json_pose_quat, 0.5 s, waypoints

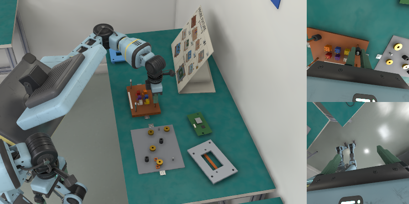R 328 -281 347, 0 0 -100, 0 -100 0, 110. L 410 474 70, 0 0 -100, 46 -89 0, 16. Base. Camera 785 -789 1337, -21 68 -70, 96 29 0
{"right": {"position": [0.328, -0.281, 0.347], "rotation": [0.000, -1.000, 0.000, 0.000], "gripper": 0.110}, "left": {"position": [0.410, 0.474, 0.070], "rotation": [0.000, 0.971, 0.238, 0.000], "gripper": 0.016}, "base": [0.000, 0.000, 0.000]}

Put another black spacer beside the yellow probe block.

{"left": {"position": [0.410, 0.474, 0.034], "rotation": [0.001, 0.971, 0.238, 0.001], "gripper": 0.000}}
